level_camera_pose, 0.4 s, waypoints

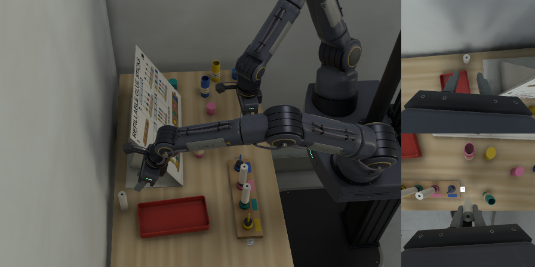R 159 1240 1107, 0 100 0, -16 0 99, 22. L -168 1272 878, -42 91 5, 11 -1 99, 42. Base. Camera 1430, 1 77 64, 100 -1 0
R540810527500600500484500599022 L458818470458591505511499599042 B500500500

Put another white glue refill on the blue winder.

R537815508500600500477500597000 L442829469451587506512500599042
